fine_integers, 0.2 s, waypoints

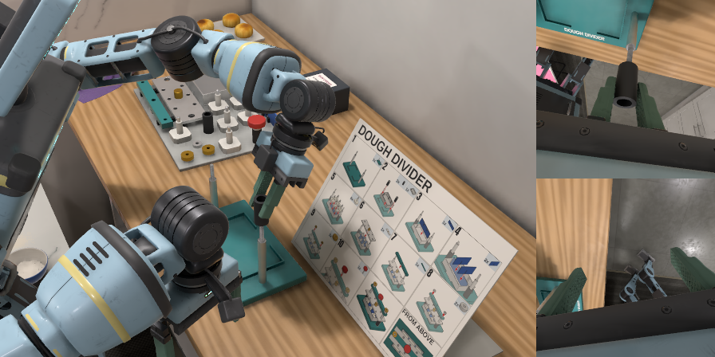R 468 -363 1058, 0 0 -100, -64 -77 0, 110. L 540 -45 1027, -37 -22 -90, 50 -86 0, 26. Base. Camera 577 -953 1789, -2 79 -61, 100 2 -1
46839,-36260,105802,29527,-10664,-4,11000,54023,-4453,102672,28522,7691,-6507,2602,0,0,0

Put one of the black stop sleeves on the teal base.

46827,-36261,105832,29527,-10666,-4,11000,54023,-4453,101972,28523,7691,-6508,30,4,3,1
